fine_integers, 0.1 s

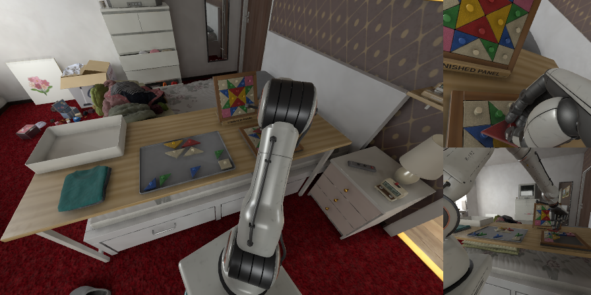R 571 -495 90, 4 -2 -100, 67 -74 4, 5, tips 21 52 177, 34 77 178, 9 79 178, -14 58 86, -30 57 78. Base. Camera 11 114 728, 60 -35 -72, -50 -86 0
57096,-49463,9040,29022,11253,447,481,2132,5200,17687,3360,7739,17826,885,7884,17844,-1380,5845,8570,-2998,5680,7774,0,0,0

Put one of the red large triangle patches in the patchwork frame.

56525,-52384,8194,29721,8860,178,0,2145,5697,17561,3359,7471,17786,843,7677,17700,-1397,5872,8531,-2932,5676,7777,-5,1,0
